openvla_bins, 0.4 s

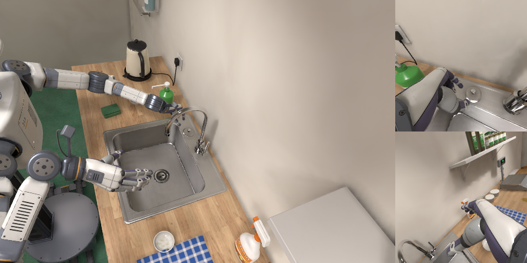R -185 92 735, 48 -14 87, 79 49 -36, 96, tips 15 -12 123, 21 106 124, 4 106 125, -13 107 122, -28 104 102. L -89 -57 1375, 31 75 58, -43 66 -62, 19, tips 15 -23 124, 15 -71 125, 6 -44 75, -10 -40 66, -21 -39 59. Base. Camera 2032, 14 -63 -76

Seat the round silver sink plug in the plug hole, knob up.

128 128 128 128 128 128 255 128 128 128 128 128 128 128 128 128 128 128 128 128 128 128 149 144 155 128 128 128 51 128 128 128 128 128 128 128 128 128 128 128 128 128 128 128 128 128 128
